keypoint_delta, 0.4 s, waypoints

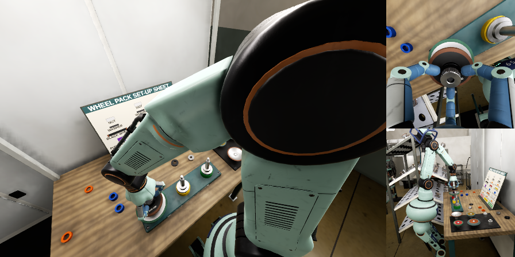R -170 536 166, -1 100 0, 90 1 -43, 44, tips 0 -30 133, 26 15 133, -26 15 132. Base. Head -36 44. Camera 1536, 0 69 72, 100 0 0

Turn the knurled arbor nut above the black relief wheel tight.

R500500500510500495491499504t500506500i495497500m504498501 B500500500
